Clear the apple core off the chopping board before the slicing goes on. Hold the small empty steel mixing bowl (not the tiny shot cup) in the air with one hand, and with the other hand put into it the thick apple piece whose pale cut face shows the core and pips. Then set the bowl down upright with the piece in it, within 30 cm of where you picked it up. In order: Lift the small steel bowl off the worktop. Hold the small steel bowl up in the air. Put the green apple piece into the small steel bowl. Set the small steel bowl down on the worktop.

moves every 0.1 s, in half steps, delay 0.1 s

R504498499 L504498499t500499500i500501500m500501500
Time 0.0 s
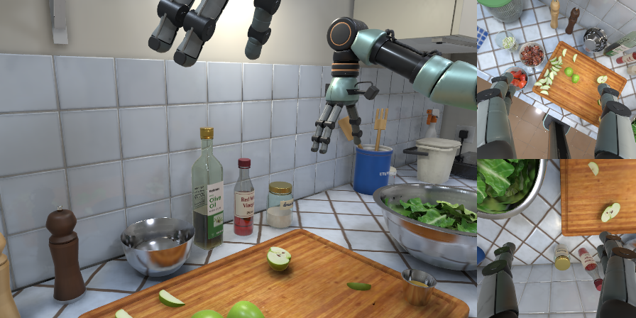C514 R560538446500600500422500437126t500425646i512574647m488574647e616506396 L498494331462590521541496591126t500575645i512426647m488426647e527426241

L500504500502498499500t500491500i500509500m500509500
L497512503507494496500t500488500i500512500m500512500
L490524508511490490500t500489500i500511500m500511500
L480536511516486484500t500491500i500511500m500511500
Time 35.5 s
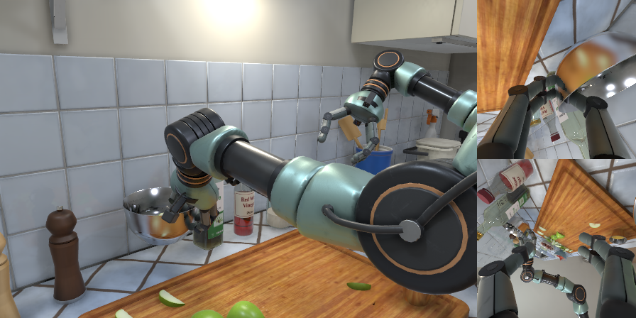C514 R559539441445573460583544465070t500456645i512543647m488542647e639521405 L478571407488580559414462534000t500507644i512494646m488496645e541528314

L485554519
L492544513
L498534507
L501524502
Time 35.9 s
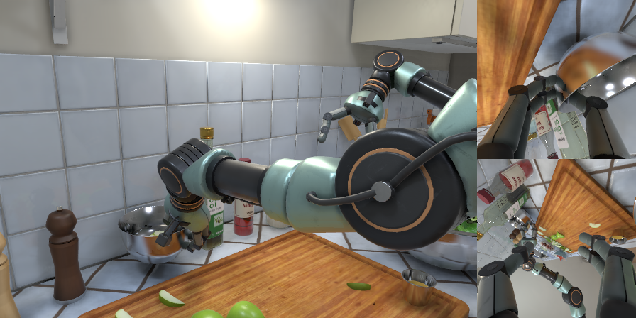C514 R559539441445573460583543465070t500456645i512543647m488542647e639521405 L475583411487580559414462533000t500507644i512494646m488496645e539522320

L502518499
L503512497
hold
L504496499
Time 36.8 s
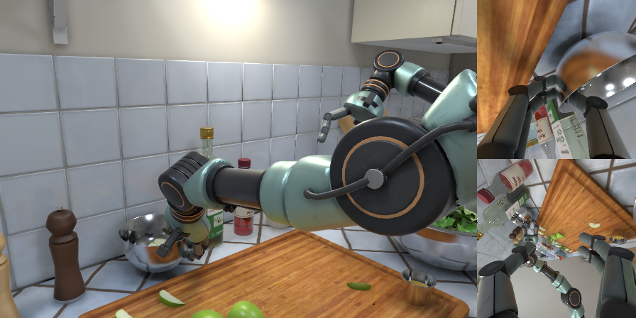C514 R559539441445573460583543465070t500456645i512543647m488542647e639521405 L475587411487580559414462533000t500507644i512494646m488496645e538520322

hold
R502498499
hold
R501498497
hold
L503500497
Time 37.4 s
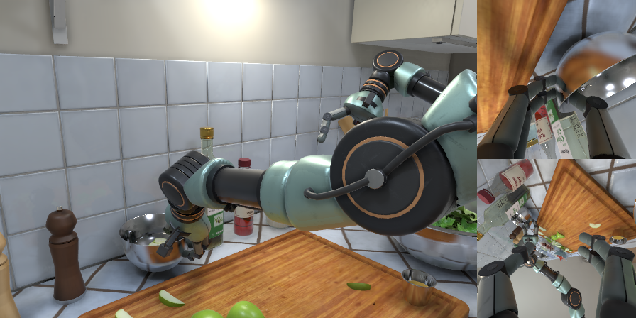C514 R558539441445573460583543465070t500456645i512543647m488542647e639521405 L475587411487580559414462533000t500507644i512494646m488496645e538520322

L503506497
L501506497
L501506497
L503504497
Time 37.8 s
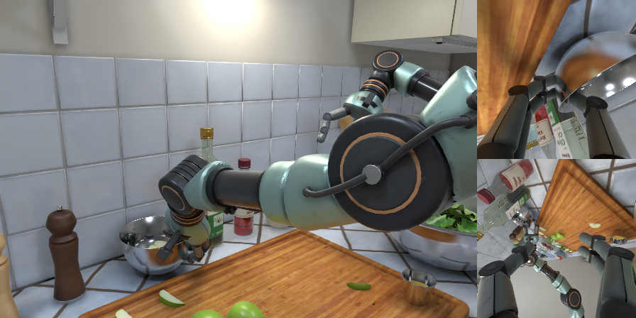C514 R558539441445573460583543465070t500456645i512543647m488542647e639521405 L475589411487580559414462533000t500507644i512494646m488496645e537520323

L505502496
hold
hold
hold
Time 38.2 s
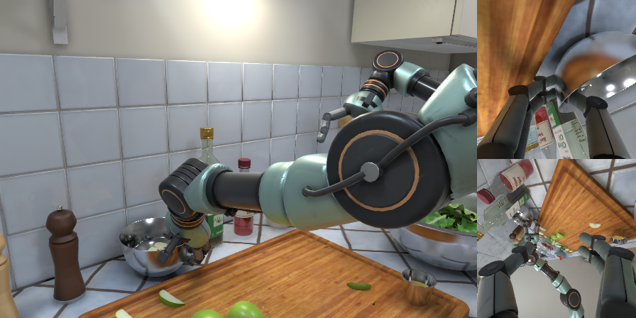C514 R558539441445573460583543465070t500456645i512543647m488542647e639521405 L475590411487580559414462533000t500507644i512494646m488496645e537519323

L503498497
L504500499t500477486i500521489m500516492
L502500499t500492496i500507497m500506498
Lt500501500i500499500m500499500
Lt500502500i500498500m500498500
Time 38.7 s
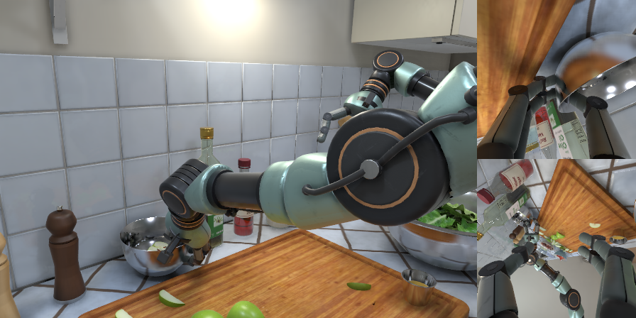C514 R558539441445573460583544465070t500456645i512543647m488542647e639521405 L475590412487580559414462533000t500508644i512494646m488496645e537519324

Lt500503500i500497500m500497500
Lt500503500i500496500m500496500
L503498497t500513500i500486500m500486500
Lt500517500i500484500m500483501
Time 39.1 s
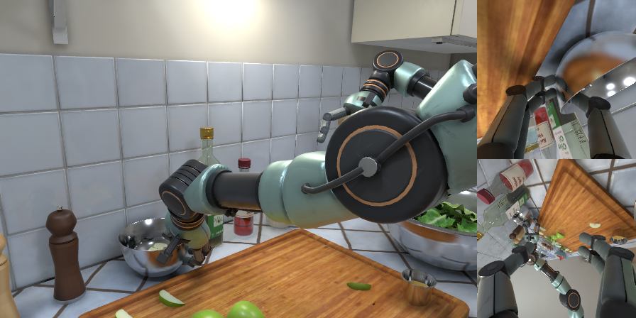C514 R558540441445573460583543465070t500456645i512543647m488542647e639521405 L474591412487580559414462533004t500512645i512491646m488492646e537519324

Lt500512500m500485501
hold
Lm500496500
L503496497m500498500
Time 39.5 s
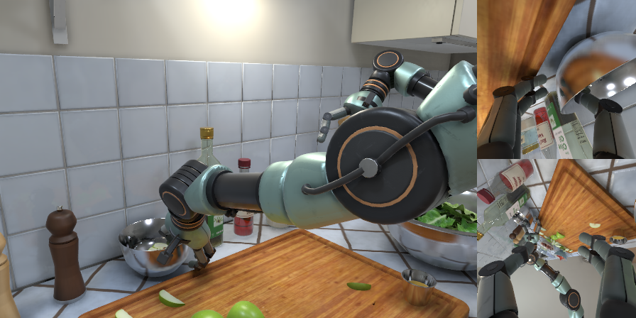C514 R558539441445573460583544465070t500456645i512543647m488542647e639521405 L475590411487580559414462533032t500526645i512477646m488477646e537519324

L503492497
L507480496
L511462494
L520440489
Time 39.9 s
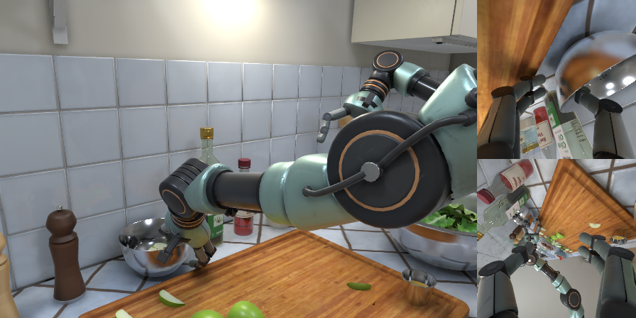C514 R558540441445573460583543465070t500456645i512543647m488542647e639521405 L475589411487580559414462533033t500526645i512476646m488476646e538520323

L530424482
L546424468
L557434456t500503500i500496500m500497500
L560442453t500512500i500488500m500488500
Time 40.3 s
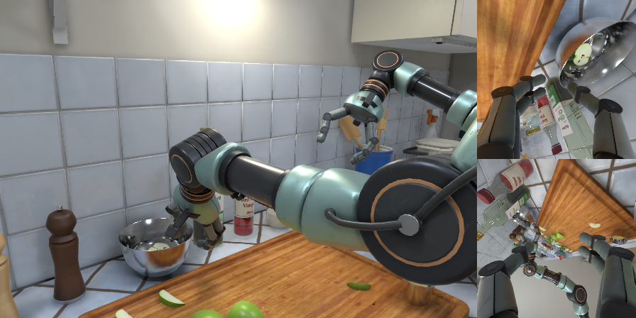C514 R558539441445573460583543465070t500456645i512543647m488542647e639521405 L482574407486580559414461533033t500526645i512475646m488475646e546531312

L557446454t500520500i500480500m500480500
L545458464t500520500i500480500m500479500
L532470475
L518484486m500493500
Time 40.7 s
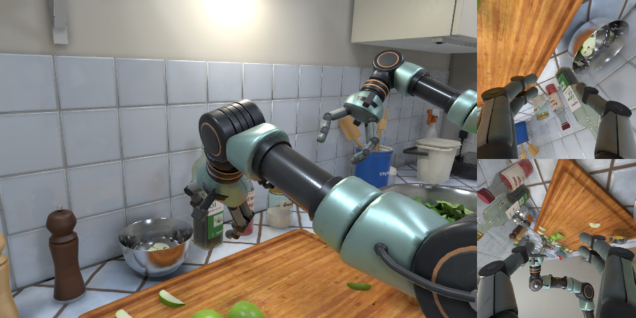C514 R558539441445573460583544465070t500456645i512543647m488542647e639521405 L492565399486580559414461532066t500542645i512459647m488459647e550536305

Li500497500
hold
hold
hold
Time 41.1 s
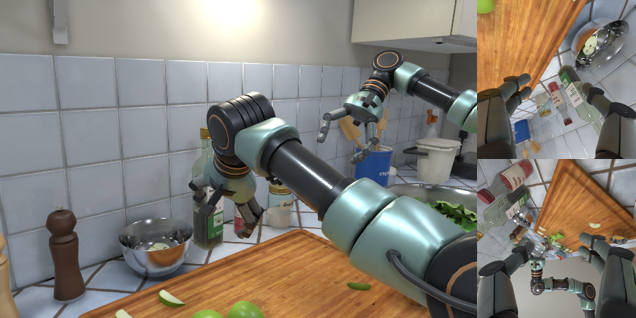C514 R558539441445573460583543465070t500456645i512543647m488542647e639521405 L494563397487580559414462533079t500549645i512452646m488452647e551537304

hold
hold
L502498499
hold
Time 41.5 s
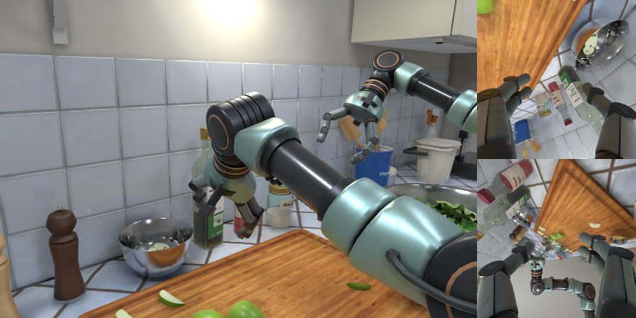C514 R558539441445573460583544465070t500456645i512543647m488542647e639521405 L494563397487580559414462533079t500549645i512452646m488452647e551537304

hold
hold
hold
hold
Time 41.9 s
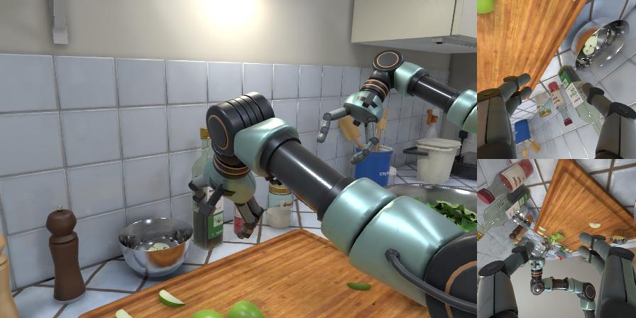C514 R558539441445573460583543465070t500456645i512543647m488542647e639521405 L494563397487580559414462533079t500549645i512452646m488452647e551537304

done
